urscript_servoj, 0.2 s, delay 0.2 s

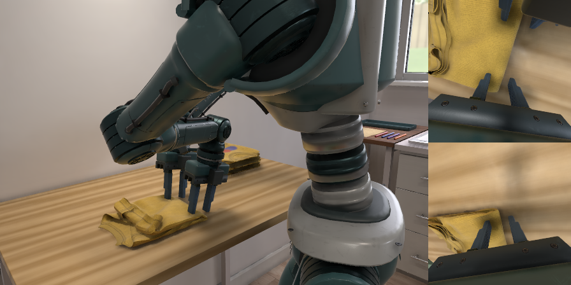R joints 81 48 -119 104 -99 46 83, 400 -193 825, 1 21 -98, -44 -88 -20, 38. L joints 56 -15 -101 80 49 -94 73, 298 -134 824, 18 14 -97, -43 -88 -21, 39. Torso joints 464. Base. Camera -41 590 1186, 37 -90 -23, -93 -37 -2
servoj([1.4167, 0.8421, -2.0817, 1.8138, -1.7270, 0.8091, 1.4534]) # right
rq_move(166) # right
servoj([0.9784, -0.2553, -1.7597, 1.3948, 0.8530, -1.6325, 1.2716]) # left
rq_move(165) # left
set_torso([0.464])
set_base([0.000, 0.000, 0.0000])

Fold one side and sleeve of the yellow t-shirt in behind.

servoj([1.4142, 0.8384, -2.0860, 1.8090, -1.7281, 0.8038, 1.4543]) # right
servoj([0.9826, -0.2569, -1.7694, 1.3907, 0.8591, -1.6220, 1.2758]) # left
